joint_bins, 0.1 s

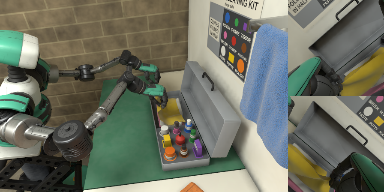R joints 106 44 -87 99 -133 70 -114, 666 -147 151, 24 -2 -97, 97 -7 24, 0, tips 17 37 124, 22 51 126, 8 48 126, -13 47 121, -27 49 109. L joints 78 21 -48 83 35 -71 29, 705 51 145, 24 -7 -97, -93 26 -25, 0, tips 16 -36 123, 22 -48 125, 4 -44 124, -12 -47 122, -28 -49 110. Torso joints 166. Base. Camera 432 -885 707, 17 82 -55, 96 -27 -10

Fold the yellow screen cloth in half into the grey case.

128 128 128 128 127 128 129 0 128 128 128 128 128 128 128 128 128 128 128 128 128 128 128 127 129 128 129 128 129 128 0 128 128 128 128 128 128 128 128 128 128 128 128 128 128 128 128 128 128 128
